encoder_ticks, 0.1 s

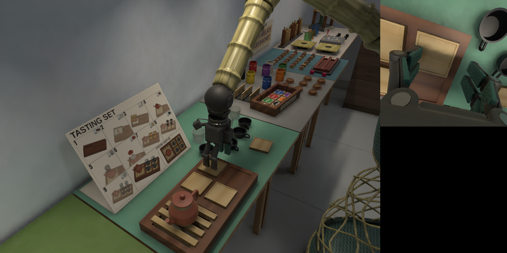R joints 123 7 41 99 -54 -48 90, 719 56 823, 1 -1 -100, -45 -89 0, 82. Torso joints 550. Camera 679 811 1460, 14 -82 -56, -99 -14 -4
3450,2127,2514,3176,1432,1500,3069,82,550

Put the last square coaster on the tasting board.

3487,2166,2497,3258,1408,1523,3089,90,550
